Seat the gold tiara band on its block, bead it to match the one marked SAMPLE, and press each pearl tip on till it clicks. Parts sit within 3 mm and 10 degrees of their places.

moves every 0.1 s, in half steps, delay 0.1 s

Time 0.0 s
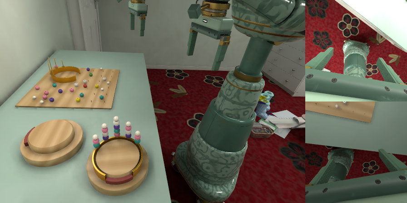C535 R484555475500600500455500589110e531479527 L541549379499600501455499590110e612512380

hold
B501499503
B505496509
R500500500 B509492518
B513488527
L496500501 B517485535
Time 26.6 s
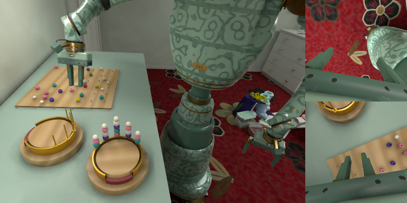C535 R432592398496595471401500515027e443523485 L634660377500600500415500553110e673552409

R491524538496536503500
R491524536496534503500
R488524535496534503500
R493526528498528500500
R495526519498518500500
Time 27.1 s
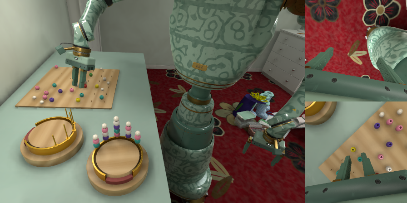C535 R429599409484594470412500547027e444520492 L634660377500600500415500553110e673552409

R498520511
R499508504500502500500
hold
hold
R502510500
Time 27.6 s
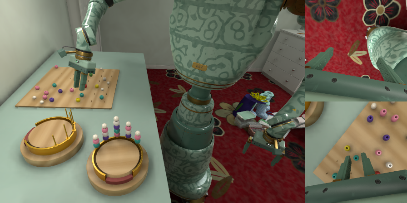C535 R428603411481594471416500555027e445521493 L634660377500600500415500553110e673552409

R504522497
R504534497
R504538499
R502530500
R502518500
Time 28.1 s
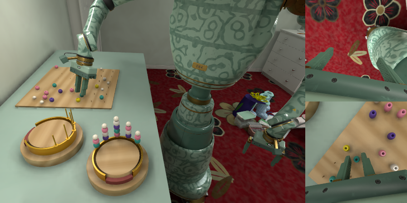C535 R429610411482594471416500555027e446526491 L634660377500600500415500553110e673552409

hold
hold
hold
R500500500500500500473
hold
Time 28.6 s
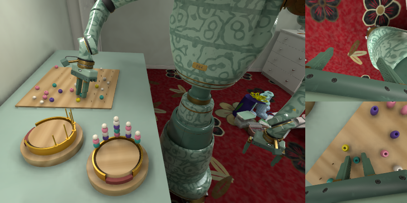C535 R429612411481594471416500555027e446527491 L634660377500600500415500553110e673552409

hold
hold
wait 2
R500486500
R501472496
R504462477
